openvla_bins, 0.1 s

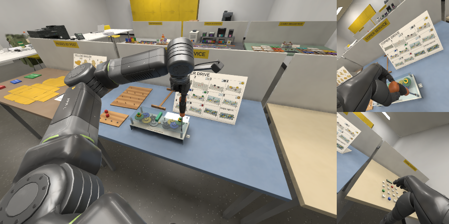R 575 282 211, 26 47 85, 50 -82 30, 96, tips 15 -12 123, 21 106 124, 4 106 125, -13 107 122, -28 104 102. L 61 -54 520, 2 77 64, -11 64 -76, 12, tips 15 -25 125, 16 -60 125, 7 -45 62, -11 -43 56, -22 -42 51. Base. Head 37 38. Camera 589, -3 -77 -64

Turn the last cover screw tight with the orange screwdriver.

128 128 128 128 128 128 255 128 128 128 128 128 128 128 128 128 128 128 128 128 128 128 128 129 129 128 128 128 0 128 128 128 128 128 128 128 128 128 128 128 128 128 128 128 128 128 128 128 128
